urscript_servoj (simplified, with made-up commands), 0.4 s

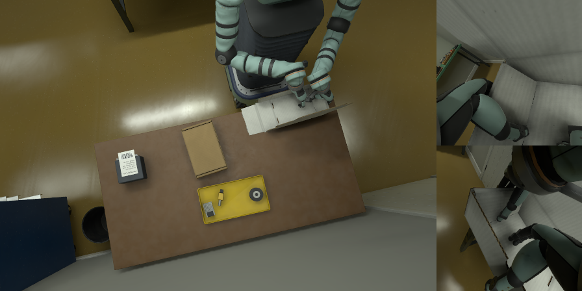R joints 30 15 -46 104 47 -100 66, 394 -3 744, -22 -2 -98, 89 40 -21, 76, tips 13 -3 104, 18 86 105, 4 86 105. L joints 26 -1 -29 92 32 -141 144, 439 96 737, -7 -12 -99, -47 -87 14, 36, tips 13 -9 105, 18 -62 105, 4 -54 106. Torso joints 235. Base. Camera 706 -438 1975, -13 3 -99, 22 97 0
right: servoj([0.5211, 0.2675, -0.7958, 1.8132, 0.8127, -1.7439, 1.1505])
right: rq_move(14)
right: set_thumb([0.013, -0.003, 0.104])
right: set_index([0.018, 0.086, 0.105])
right: set_middle([0.004, 0.086, 0.105])
left: servoj([0.4531, -0.0152, -0.5027, 1.6045, 0.5670, -2.4559, 2.5180])
left: rq_move(141)
left: set_thumb([0.013, -0.009, 0.105])
left: set_index([0.018, -0.062, 0.105])
left: set_middle([0.004, -0.054, 0.106])
set_torso([0.235])
set_base([0.000, 0.000, 0.0000])

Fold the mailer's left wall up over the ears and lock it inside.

right: servoj([0.5216, 0.2701, -0.7929, 1.7831, 0.8421, -1.7292, 1.1299])
right: rq_move(22)
right: set_thumb([0.010, -0.002, 0.104])
right: set_middle([0.005, 0.082, 0.107])
left: servoj([0.4513, -0.0151, -0.4974, 1.6117, 0.5675, -2.4621, 2.5140])
left: rq_move(191)
left: set_thumb([0.014, -0.026, 0.102])
left: set_index([0.018, -0.053, 0.103])
left: set_middle([0.004, -0.046, 0.103])
